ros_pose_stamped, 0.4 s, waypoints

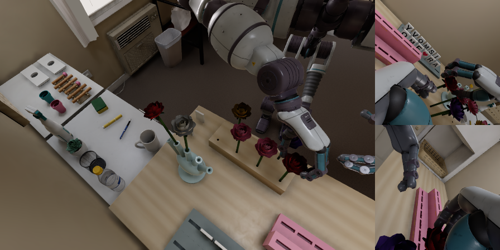R 824 17 225, 33 5 -94, 45 87 20, 58, tips 22 19 153, 30 98 155, 5 96 155. L 696 145 249, -17 -97 -15, -93 11 34, 119, tips 21 14 152, 30 -130 154, 6 -130 154. Base. Camera 1133 -103 807, -43 -32 -84, -45 89 -11
right_pose: {position: {x: 0.8244, y: 0.0173, z: 0.2254}, orientation: {x: 0.245, y: 0.954, z: 0.065, w: 0.158}}
right_gripper: {position: 0.0578}
right_thumb: {thumb_x: 0.0218, thumb_y: 0.0189, thumb_z: 0.1529}
right_index: {index_x: 0.0299, index_y: 0.0984, index_z: 0.1546}
right_middle: {middle_x: 0.0055, middle_y: 0.0959, middle_z: 0.1546}
left_pose: {position: {x: 0.6959, y: 0.1453, z: 0.2486}, orientation: {x: 0.580, y: -0.487, z: 0.327, w: 0.566}}
left_gripper: {position: 0.1190}
left_thumb: {thumb_x: 0.0214, thumb_y: 0.0136, thumb_z: 0.1519}
left_index: {index_x: 0.0299, index_y: -0.1297, index_z: 0.1536}
left_middle: {middle_x: 0.0058, middle_y: -0.1302, middle_z: 0.1545}
base: {forward: 0.0000, left: 0.0000, turn_left: 0.000}

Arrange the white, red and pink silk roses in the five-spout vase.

right_pose: {position: {x: 0.8244, y: 0.0173, z: 0.2914}, orientation: {x: 0.249, y: 0.954, z: 0.062, w: 0.153}}
right_gripper: {position: 0.0432}
right_thumb: {thumb_x: 0.0216, thumb_y: 0.0276, thumb_z: 0.1522}
right_index: {index_x: 0.0298, index_y: 0.0916, index_z: 0.1535}
right_middle: {middle_x: 0.0055, middle_y: 0.0901, middle_z: 0.1536}
left_pose: {position: {x: 0.6954, y: 0.1450, z: 0.2488}, orientation: {x: 0.580, y: -0.487, z: 0.327, w: 0.566}}
left_thumb: {thumb_x: 0.0213, thumb_y: 0.0135, thumb_z: 0.1519}
left_index: {index_x: 0.0299, index_y: -0.1295, index_z: 0.1536}
left_middle: {middle_x: 0.0058, middle_y: -0.1300, middle_z: 0.1545}
